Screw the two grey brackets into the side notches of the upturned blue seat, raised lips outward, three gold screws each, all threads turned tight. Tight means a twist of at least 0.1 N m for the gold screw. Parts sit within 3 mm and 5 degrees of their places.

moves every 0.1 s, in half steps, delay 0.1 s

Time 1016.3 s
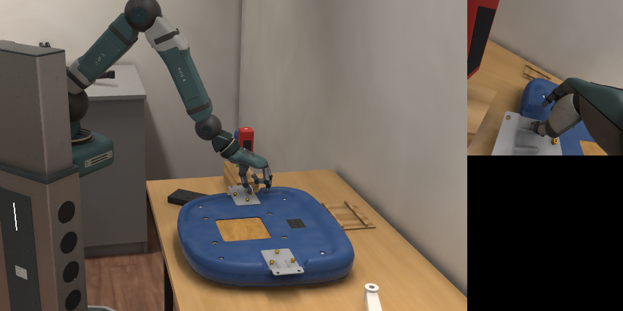C520 R519672663516598506597485480022t515521624i515573625m506543574e438549667

hold
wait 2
R502498500t499501500
hold
R504498500
R502498500t500501500
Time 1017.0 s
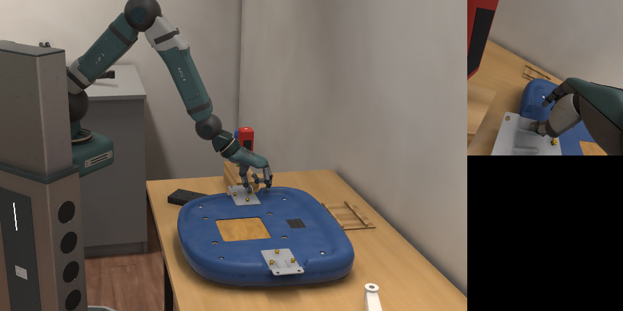C520 R519672663516598506597485480022t515521624i515573625m506543574e438549667

R502498500
hold
hold
hold
R502500500
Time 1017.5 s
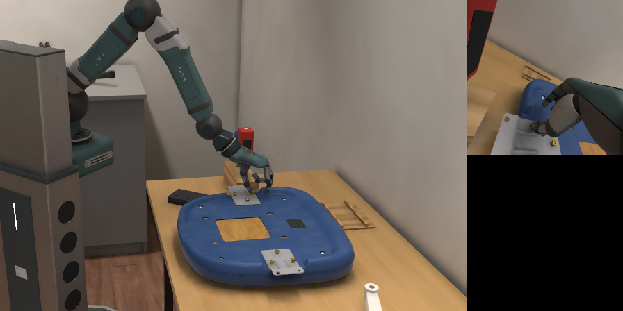C520 R520672663516598506597485480021t515521624i515573625m506543574e438549667

R502500502t501500500
R502500502
R502500502
hold
hold
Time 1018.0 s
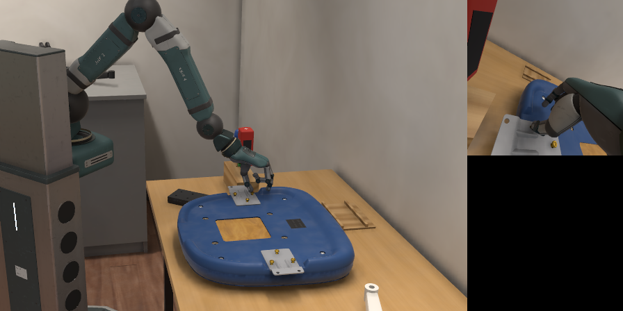C520 R520672664516598506597485480021t515521624i515573625m506543574e438549667

hold
R500498500
hold
R500496500
R500494500
R500488498
